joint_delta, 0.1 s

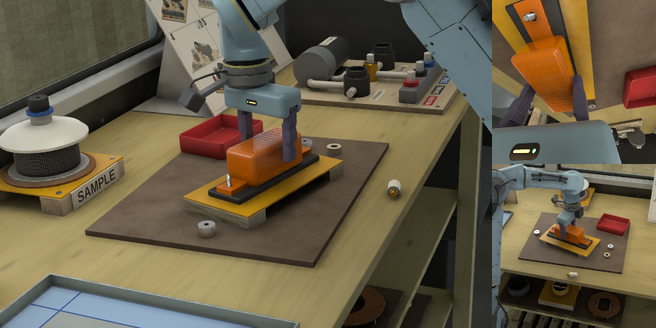R joints -16 32 -46 94 4 76 47, 557 -129 938, 1 0 -100, 97 -25 1, 63. Torso joints 395. Camera 96 807 1331, 42 -83 -38, -90 -43 -6

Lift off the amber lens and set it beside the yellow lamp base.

R500500500500500500500485
